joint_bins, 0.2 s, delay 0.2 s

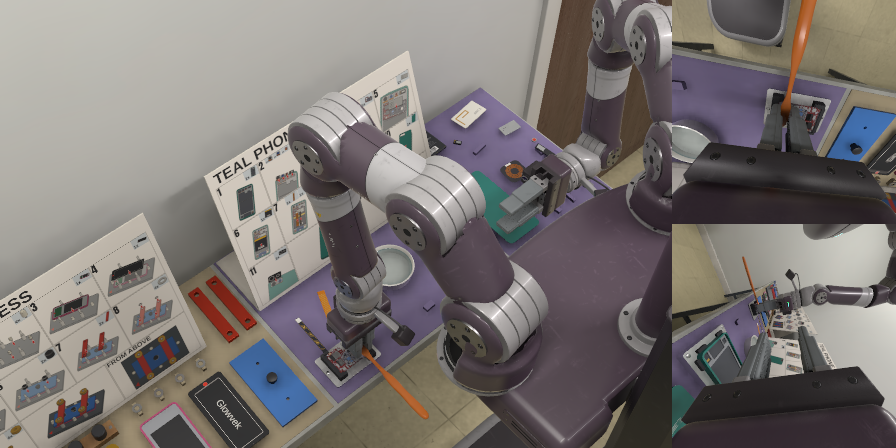R joints 31 57 53 83 -120 -83 80, 272 -93 134, 0 100 -1, 1 1 100, 40. L joints 8 39 38 118 0 -16 -8, 290 222 37, 2 0 -100, 0 100 0, 12. Torso joints 805. Base. Camera -296 679 1401, 48 -35 -81, -63 -77 -4

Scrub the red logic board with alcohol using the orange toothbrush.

128 128 128 128 128 128 128 108 126 129 126 126 128 131 130 0 128 128 128 128
